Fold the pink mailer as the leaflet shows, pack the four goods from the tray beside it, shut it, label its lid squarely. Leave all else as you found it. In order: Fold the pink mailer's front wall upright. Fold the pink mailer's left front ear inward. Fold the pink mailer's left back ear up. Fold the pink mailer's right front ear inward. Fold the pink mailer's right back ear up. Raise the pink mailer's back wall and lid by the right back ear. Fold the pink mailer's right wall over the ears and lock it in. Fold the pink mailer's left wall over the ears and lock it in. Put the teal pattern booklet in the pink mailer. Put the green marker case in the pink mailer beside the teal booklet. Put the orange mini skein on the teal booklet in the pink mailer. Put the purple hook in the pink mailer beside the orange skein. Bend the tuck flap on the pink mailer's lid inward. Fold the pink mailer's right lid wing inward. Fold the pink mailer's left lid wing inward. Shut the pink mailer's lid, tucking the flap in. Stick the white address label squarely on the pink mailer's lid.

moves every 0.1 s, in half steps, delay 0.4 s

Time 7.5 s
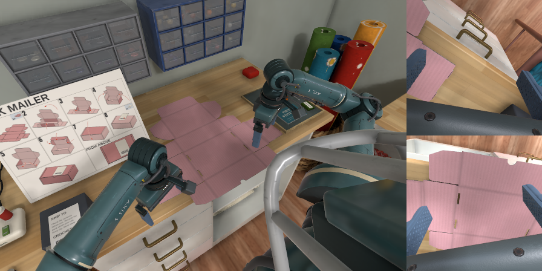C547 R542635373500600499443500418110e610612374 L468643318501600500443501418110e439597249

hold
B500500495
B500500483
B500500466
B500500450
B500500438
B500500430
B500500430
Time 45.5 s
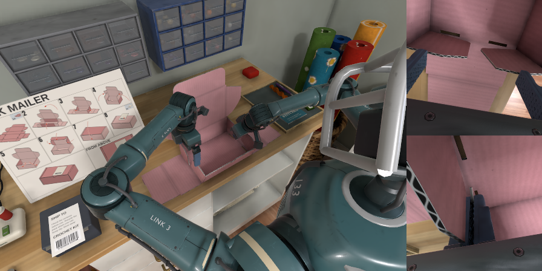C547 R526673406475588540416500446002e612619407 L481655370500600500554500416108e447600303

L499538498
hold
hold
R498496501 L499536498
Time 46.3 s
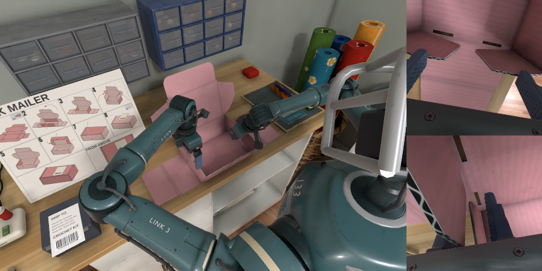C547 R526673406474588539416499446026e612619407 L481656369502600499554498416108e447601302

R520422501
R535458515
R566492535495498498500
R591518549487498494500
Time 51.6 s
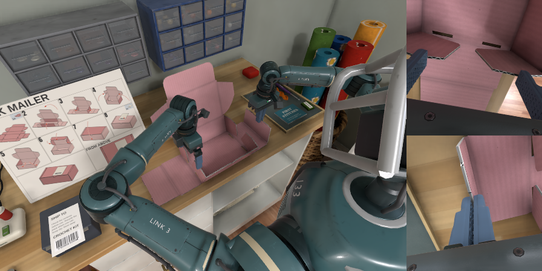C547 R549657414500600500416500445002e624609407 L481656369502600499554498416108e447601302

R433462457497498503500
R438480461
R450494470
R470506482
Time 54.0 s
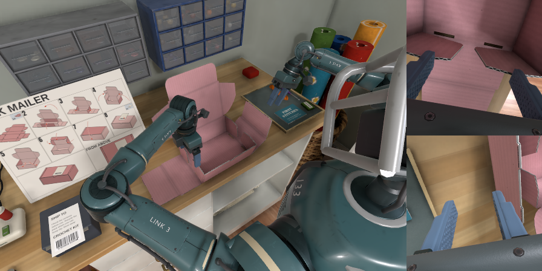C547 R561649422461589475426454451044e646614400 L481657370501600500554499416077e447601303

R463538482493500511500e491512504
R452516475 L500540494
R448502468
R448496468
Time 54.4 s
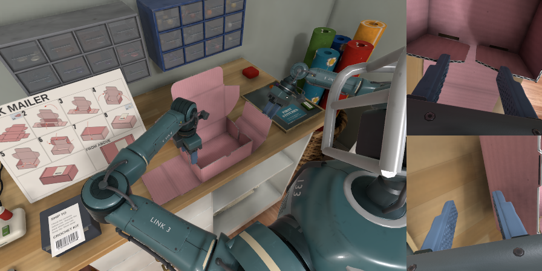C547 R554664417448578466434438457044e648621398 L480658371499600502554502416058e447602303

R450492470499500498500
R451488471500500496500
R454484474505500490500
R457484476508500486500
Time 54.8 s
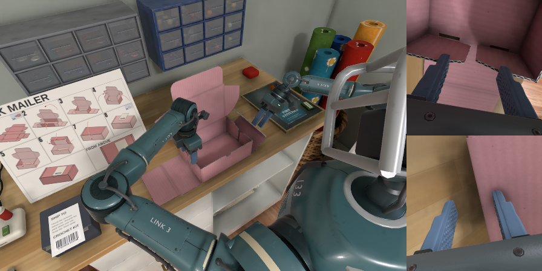C547 R545665411446577466436436458044e643623400 L480658371499600502554502416058e447602303

R459490477508500486500
R460498479508500486500
R463502480508500486500
R465502481508500486500
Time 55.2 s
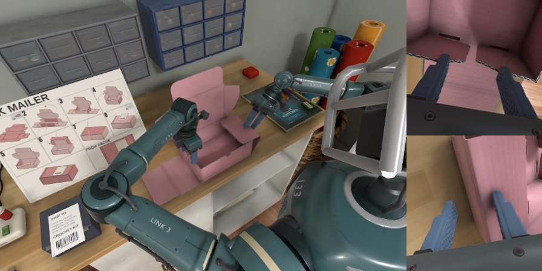C547 R536660405449580468433440456044e636621403 L480658371499600502554502416058e447602303

R477504489
hold
hold
hold
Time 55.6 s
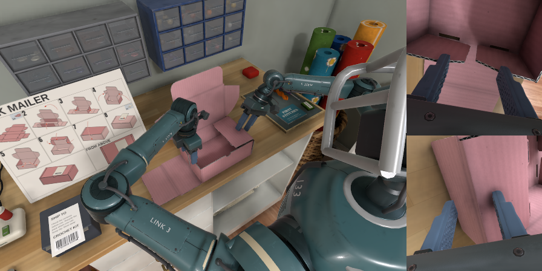C547 R528659401457586472428449453044e626618406 L480658371499600502554502416058e447602303

R494512502513500484503 L501540491
R490522502527500471506e450464508
R485534501540502464500e430460507 L502540489
R487542505545504462500 L504540488
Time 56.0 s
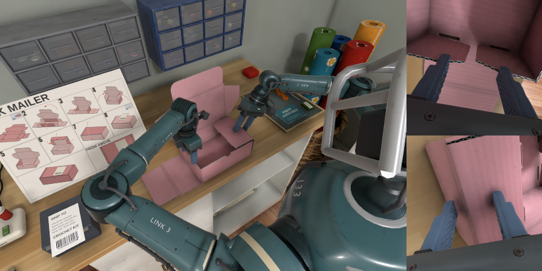C547 R527660400458587473427450453044e625618406 L480658371499600502554502416058e447602303

R486544509546506468500
R488538513539506479494
R498524511526502488500
R506510511509500496483
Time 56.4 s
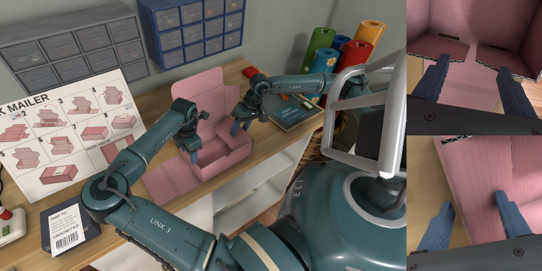C547 R526665400480598497419481445050e612611408 L480658371499600502554502416058e447602303

R511504511
R511502511500500500490
R513502512500500500490
R513502512500500500490
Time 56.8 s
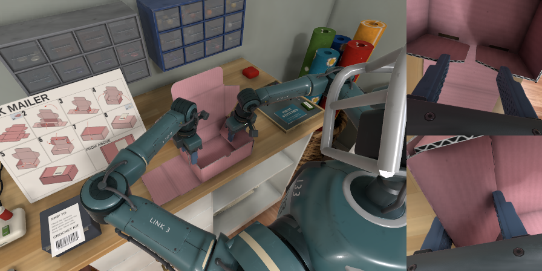C547 R525670402490598516416500445036e604610407 L480658371500600502554502416058e447602303

R511502511499500498490
R508500510499500498490
hold
R503498507500500500495
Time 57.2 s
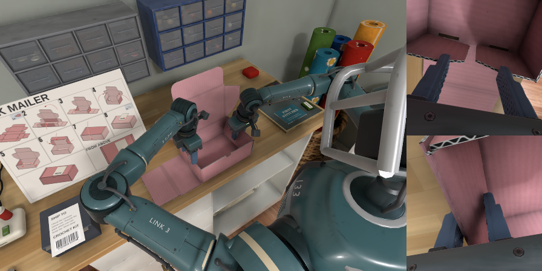C547 R527670403489598516417500445020e607610407 L480658370500600502555502416058e447602303

hold
hold
hold
hold
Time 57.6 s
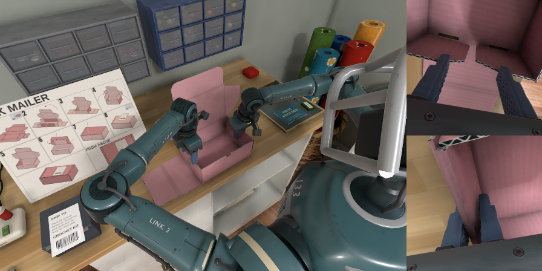C547 R528671404489598516417500445012e608610407 L480658370500600502555502416058e447602303

hold
hold
hold
hold
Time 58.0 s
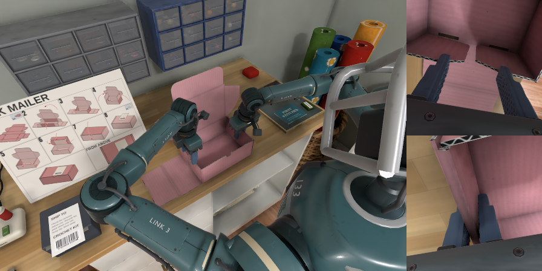C547 R528670404489598516417500445011e608610407 L480658370500600502555502416058e447602303

hold
hold
hold
hold
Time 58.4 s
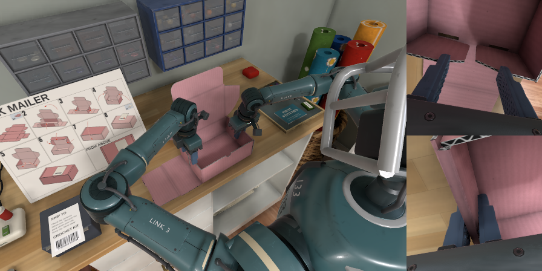C547 R528670404489598516417500445011e608610407 L480658370500600502555502416058e447602303

R500520504
R500540504
R500552504
R499560503
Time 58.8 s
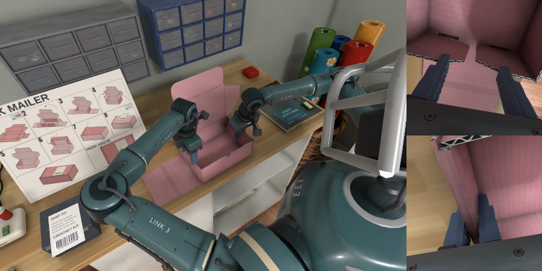C547 R528671404489598516417500445010e608610407 L480658370500600502555502416058e447602303

R501558502
R501552502
R500544500
hold
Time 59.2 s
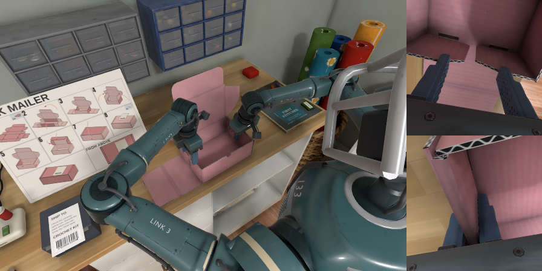C547 R528676404489598518417501445010e607612407 L481658370500600502555502416058e447602303

hold
hold
R500544500
R501550502
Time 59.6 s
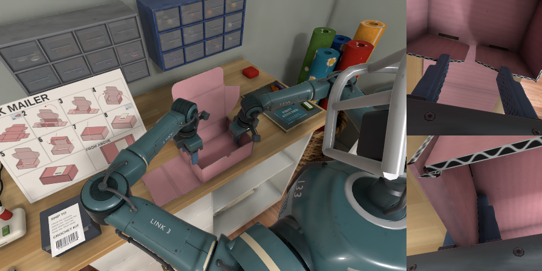C547 R528678404489598518417501445010e607614407 L481658370500600502555502416058e447602303

hold
hold
hold
hold
hold
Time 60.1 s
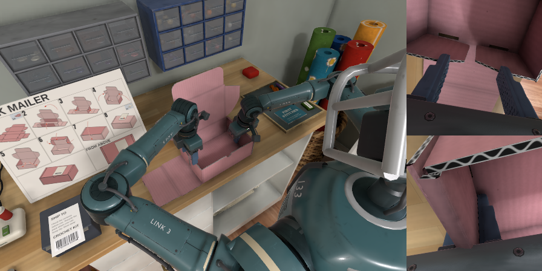C547 R528678404489598517417500445010e607614407 L481658370500600502555502416058e447602303

R499550503
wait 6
R499550503
hold
hold
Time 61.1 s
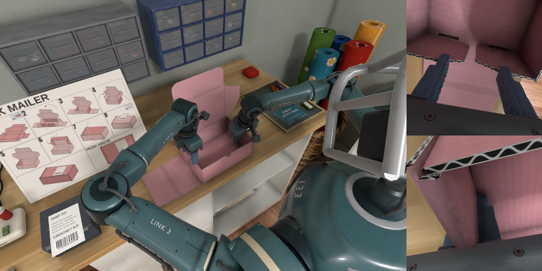C547 R528678404489598517417500445010e607614407 L481658370500600502555502416058e447602303

R499550503
hold
hold
hold
hold
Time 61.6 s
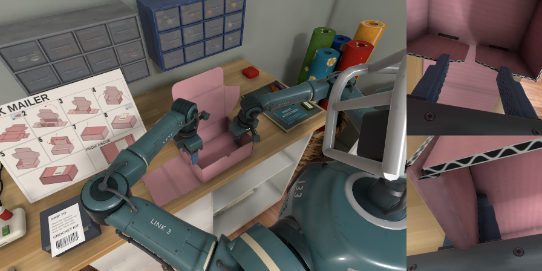C547 R528678404490598516417500445011e607614407 L481658370500600502555502416058e447602303

R499548503
L500538494496502501487
L499516496
L496492500498504501500
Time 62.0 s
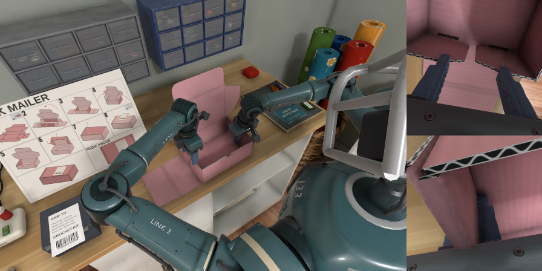C547 R528678404489598516417500445011e607614407 L481658370500600502555502416058e447602303

L478480498501518502500
L463478488500536500500
L450492476500552500500
L441506467500564500500
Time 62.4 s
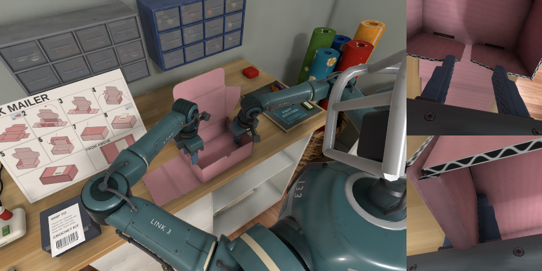C547 R528678404489598516417500445011e607614407 L481657369500600500554500416045e447602303

L437516464500570500500e479508444
L441520467499572498500
L442528471501572497500
L446536471502572499500
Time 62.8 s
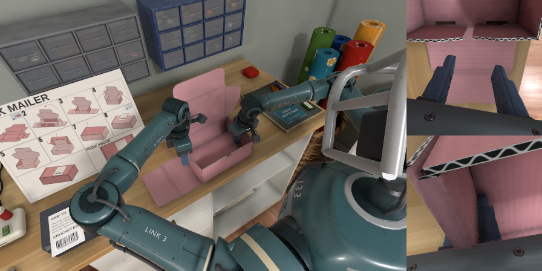C547 R528678404490598516417500445011e607614407 L472654363500600501522501402045e443602294

L449542472504572499500
L450542474503572497500
L449544472503572497500
L452544473503570497500
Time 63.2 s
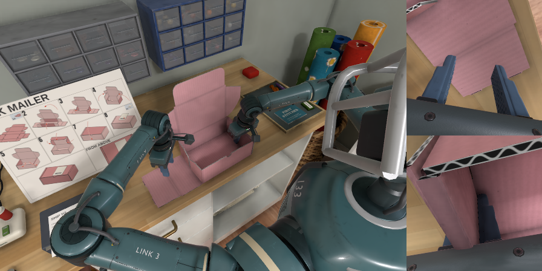C547 R528678404490598516417500445011e607614407 L460659356501600503471503404045e440605283

L461552481503554497500
L472562489502538499500
L486556497500520500500e499512496
L494540502
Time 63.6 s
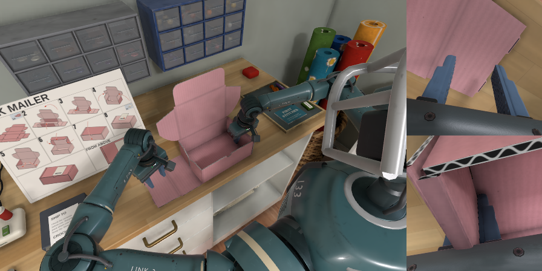C547 R528678404490598516417500445010e607614407 L451667349505600505428507431045e438610273

L498522505
hold
hold
R499542503 L511508511
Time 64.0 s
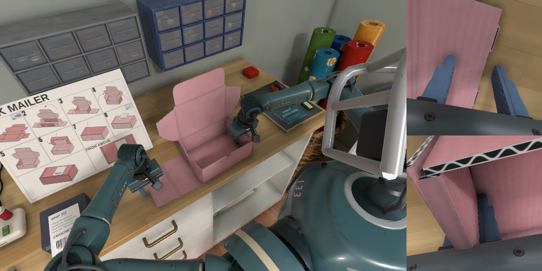C547 R528678404490598516417500445010e607614407 L447677347506600505417508445045e438613271

R499536503 L522506518
R499534503 L523504517
L513502512501498497500
L510496509
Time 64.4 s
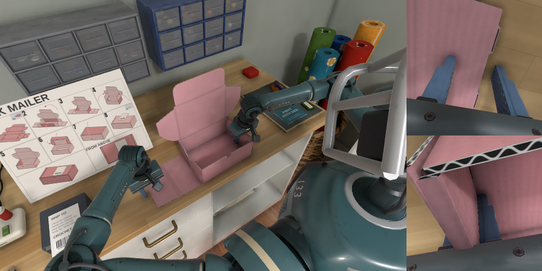C547 R528678404490598516417500445011e607614407 L447677347505600505417507445045e438613272

L510488509
L511478511
L514468514
L522456519
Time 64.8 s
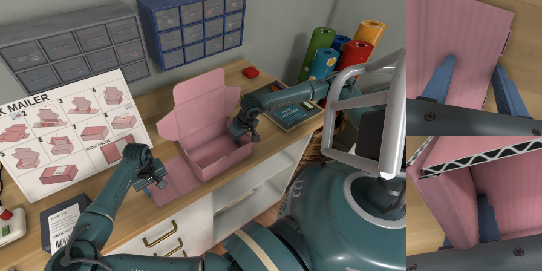C547 R528678404490598516417501445011e607614407 L450677348505600504417507444046e438613273

L531448527
L542446531507500489500
L550452537513502482500
L556464541516502475500
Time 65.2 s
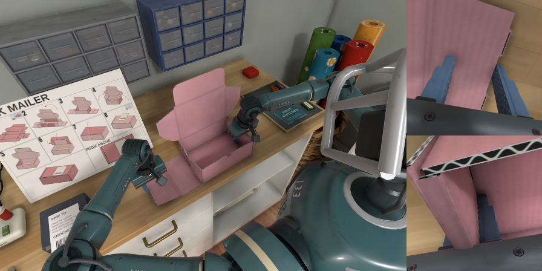C547 R528678404490598516417501445011e607614407 L451670349505600504417506444046e438611274

L559480544518502470500e500500500
L557500543521500464500
L554518542523500464500
L546532536521500464500
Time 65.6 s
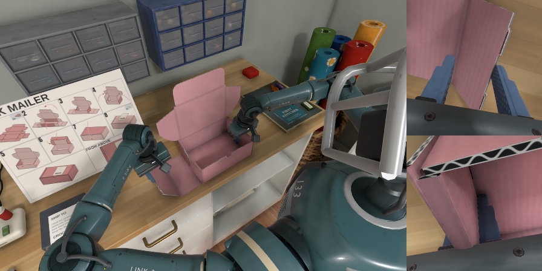C547 R528678404490598516417501445011e607614407 L459658354513599510418516445045e439608276

L534540528517500472493
L511540511502500495500
L491518499489500515474
L476502488481500529500
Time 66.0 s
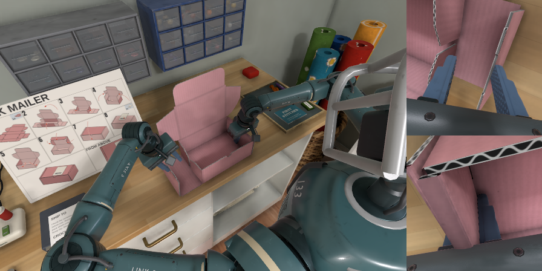C547 R528678404489598516417500445011e607614407 L470655362535590525425543450043e438611275

L465504481478500532473
L463506482478500532500
L467506485478500532500
L474508488480498531500
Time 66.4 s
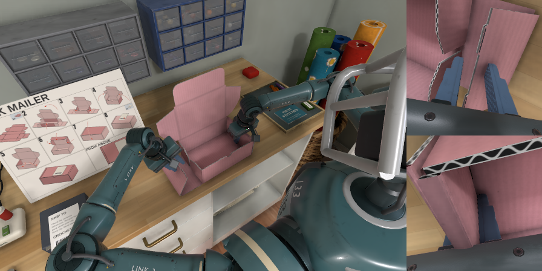C547 R528678404490598516417500445010e607614407 L469660361529593520422536448019e439611277

L480510493482498526500
L489512498489500515500
hold
hold
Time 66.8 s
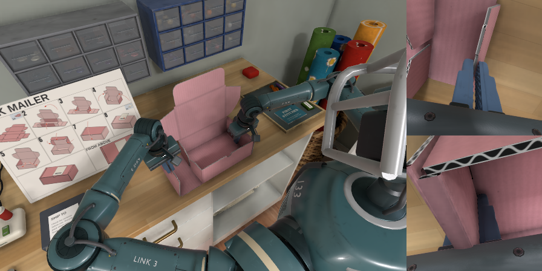C547 R528678404490598516417500445010e607614407 L463660357506600506417508445004e440607283

L498498505
L500482506
L509456512e505472507
L520438518
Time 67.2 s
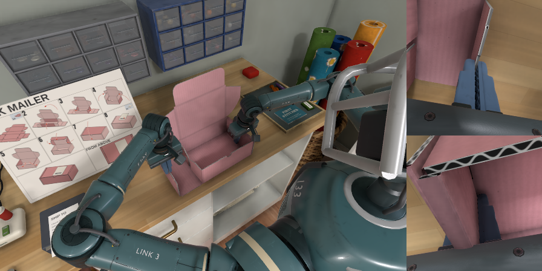C547 R528678404490598516417500445010e607614407 L462660356499600501417500445002e440606285

L535434530
L548436537
L557448545
L563464549
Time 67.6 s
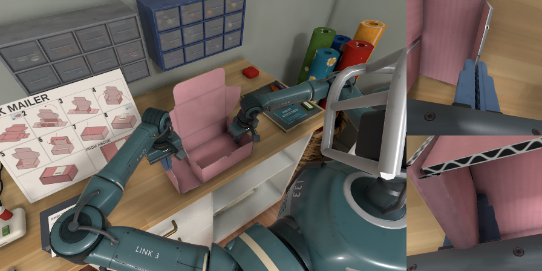C547 R528678404490598516417500445010e607614407 L464652357498600500417499445002e441601287

L557482545
L544496537
L526506522
L506512511504500494513
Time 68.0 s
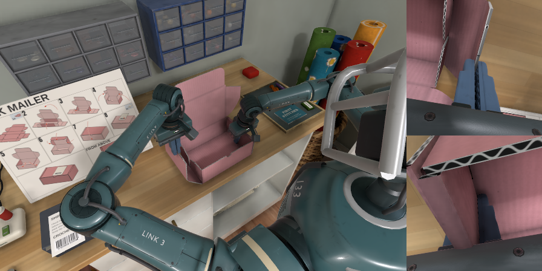C547 R528678404490598516417500445010e607614407 L474639364498600499417497445003e446595298

L483512496
L460508479504498494524
L429504458510498488500
L404508442515500477520e456532382
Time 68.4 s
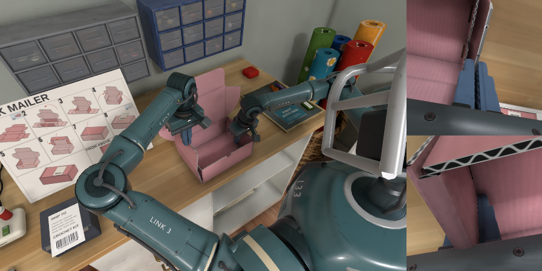C547 R528678404490598516417500445010e607614407 L480638368499600499417499445006e449594302

L397512436517500472500e463536368
L410516442518500470500e477538382
L422520452520500469500
L429524458518500470500
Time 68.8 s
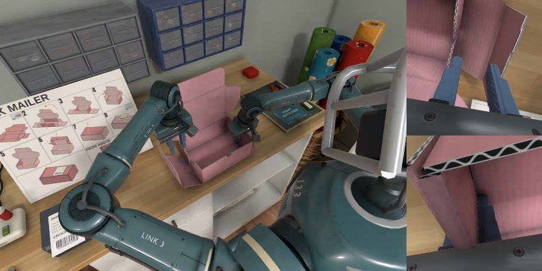C547 R528678404490598516417500445010e607614407 L467639360508600506417510444039e442598286

L455518476512500481500
L483508496
L498502505
hold
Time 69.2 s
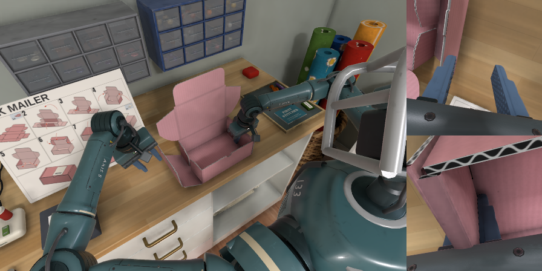C547 R528678404490598516417500445010e607614407 L450642348529593521422536448044e438606264

hold
hold
L498504505
hold
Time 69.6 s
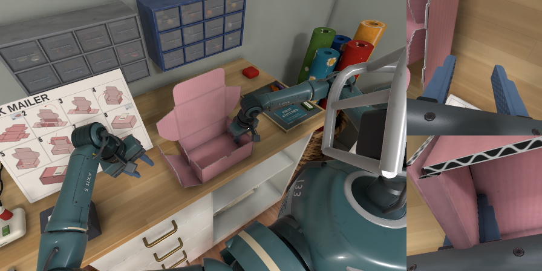C547 R528678404490598516417500445010e607614407 L448643347532592522424539449044e438607262

hold
L497504503
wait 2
L515526516505500492500
L531552527510500481500
L539574530514500475500
L536580527517500472500
L527576522516500475500
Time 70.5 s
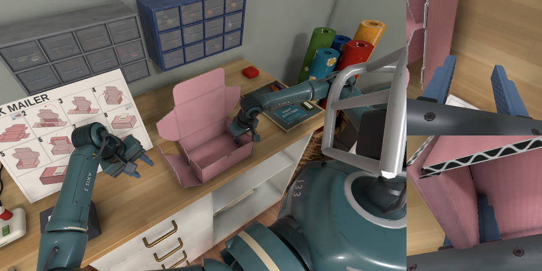C547 R528678404490598516417500445010e607614407 L449644348534591524424541449044e438608262

L522566519512500481500
L529540526507500491500e500514511
L542520533503500497500e498504524
L548502537e498498529
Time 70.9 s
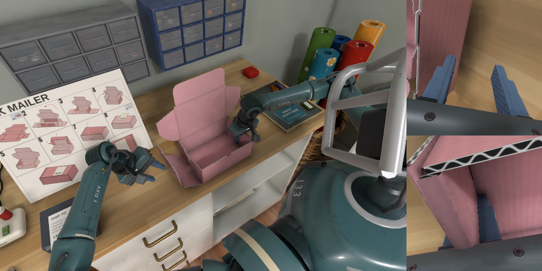C547 R528678404490598516417500445010e607614407 L457660353550580533434560455044e439616261

L551496539e498498535
L548492537e499494530
L548494537496500501500
L548494536492500507500
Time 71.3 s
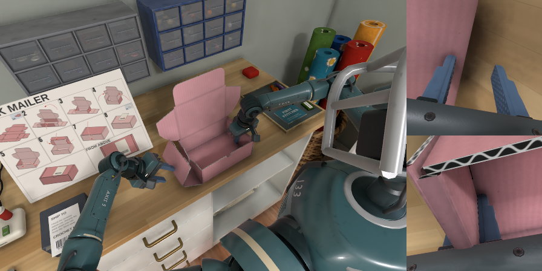C547 R528678404490598516417500445010e607614407 L465664358553577536436564457044e438617265

L542494533488500513500
L539498530487502516500
L537500529489502515500
L534502528490500512500
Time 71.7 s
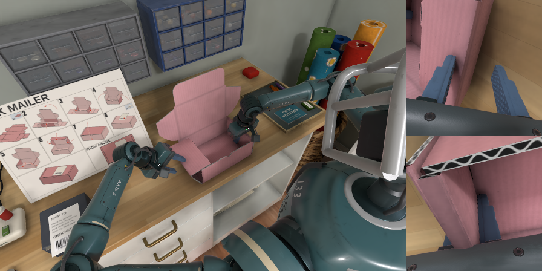C547 R528678404490598516417500445011e607614407 L474659364552577536436564457045e438615271

L531504527490500512500
L518504519
hold
L500502506
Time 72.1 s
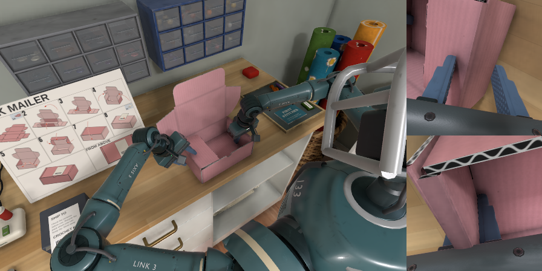C547 R528678404490598516417500445010e607614407 L482658370545584530430554453044e439612282

hold
L500504506499500503503
L500512506492500518500
L501522508484500536505
L498534511482498549500e522462564
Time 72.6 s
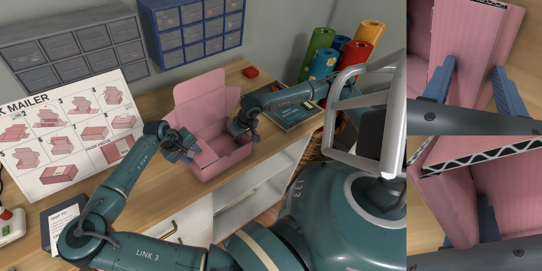C547 R528678404490598516417500445010e607614407 L485658371541587528428550452045e440611285

L495540515484496555500e529462570
L491542516490496553500e532470567
L489538517495496544494e529480555
L488524509499496526500
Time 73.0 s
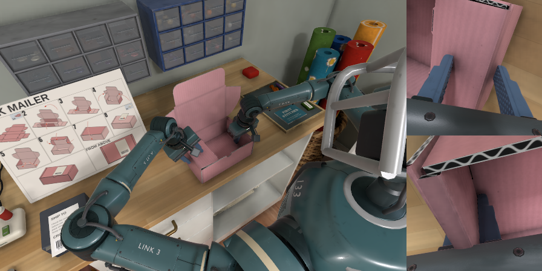C547 R528678404490598516417500445010e607614407 L485660372526594521421533449050e443606294

L488512502501498508490
L486510497500500500490
L487508499501500497490
L485506495499500498481
